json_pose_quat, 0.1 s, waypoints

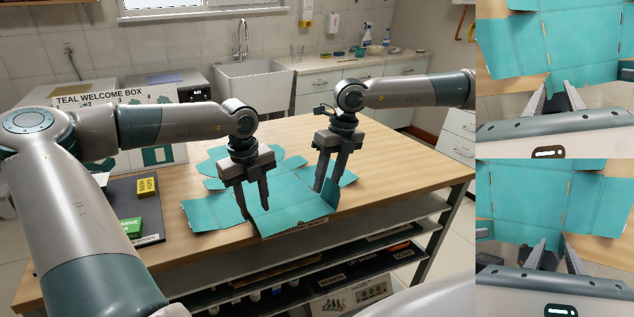R 568 -160 64, -2 14 -99, 14 -98 -14, 46. L 535 60 64, 2 -14 -99, 14 -98 14, 46. Base. Camera 17 220 539, 84 -20 -51, -26 -97 -5
{"right": {"position": [0.568, -0.160, 0.064], "rotation": [0.069, -0.995, -0.070, 0.003], "gripper": 0.046}, "left": {"position": [0.535, 0.060, 0.064], "rotation": [0.069, 0.995, 0.071, 0.006], "gripper": 0.046}, "base": [0.000, 0.000, 0.000]}

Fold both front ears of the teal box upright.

{"right": {"position": [0.563, -0.129, 0.054], "rotation": [0.142, -0.987, -0.069, 0.010]}, "left": {"position": [0.540, 0.027, 0.054], "rotation": [0.142, 0.987, 0.070, 0.010]}, "base": [0.000, 0.000, 0.001]}
